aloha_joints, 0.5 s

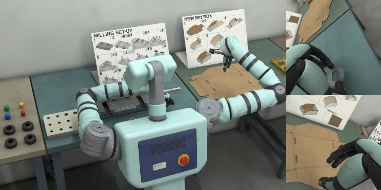R joints 131 126 -85 122 -141 118 -156, 417 -496 203, 0 0 -100, 69 -72 0, 28, tips 13 19 105, 20 59 105, 6 60 105. L joints 101 20 -66 103 86 -80 58, 415 -178 29, 0 0 -100, -34 94 0, 18, tips 14 -17 91, 14 -59 92, 5 -37 54. Torso joints 113. Base. Camera -815 448 1135, 74 -31 -60, -35 -93 4
[1.759, 0.345, -1.157, 1.803, 1.507, -1.391, 1.016, 0.22, 0.014, -0.017, 0.091, 0.014, -0.059, 0.092, 0.005, -0.037, 0.054, 2.279, 2.201, -1.489, 2.122, -2.456, 2.057, -2.718, 0.35, 0.013, 0.019, 0.105, 0.020, 0.059, 0.105, 0.006, 0.060, 0.105, 0.113, 0.000, 0.000, 0.000]

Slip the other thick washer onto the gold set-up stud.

[1.878, 0.452, -1.105, 1.798, 1.636, -1.474, 1.160, 0.04, 0.014, -0.023, 0.090, 0.015, -0.051, 0.089, 0.005, -0.038, 0.053, 2.279, 2.201, -1.489, 2.122, -2.456, 2.057, -2.717, 0.35, 0.013, 0.019, 0.105, 0.020, 0.059, 0.105, 0.006, 0.060, 0.105, 0.113, 0.000, 0.000, 0.000]
